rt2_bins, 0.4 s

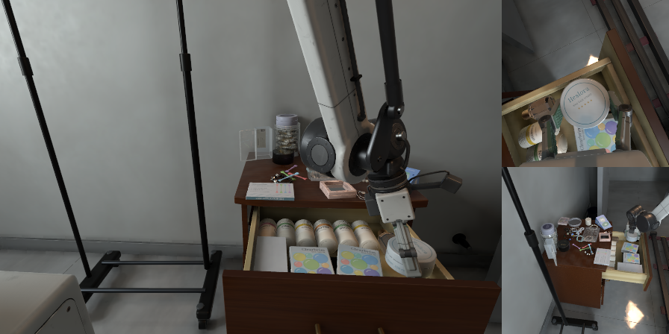R 451 -607 88, -9 -34 -94, -97 26 0, 80. Base. Camera 0 -345 441, 93 10 -35, 9 -100 -3

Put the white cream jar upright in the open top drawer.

0 128 128 90 128 128 128 112 128 128 128
